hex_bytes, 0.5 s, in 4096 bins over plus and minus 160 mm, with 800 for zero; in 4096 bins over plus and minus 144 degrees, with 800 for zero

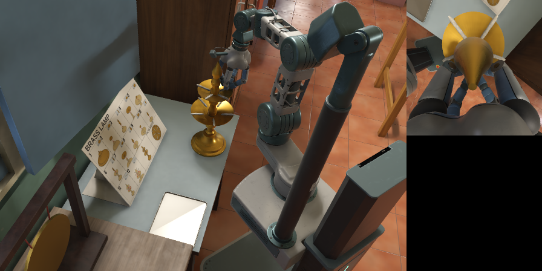R 160 900 1151, -13 99 -5, 40 9 91, 11, tips 0 -17 158, 17 0 157, 0 13 154, -15 0 155. Base. Camera 1217, 5 72 69, 100 -7 0

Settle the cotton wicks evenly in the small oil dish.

800800800800800800E6B80080080080080080080082D8207FF80081C800800800
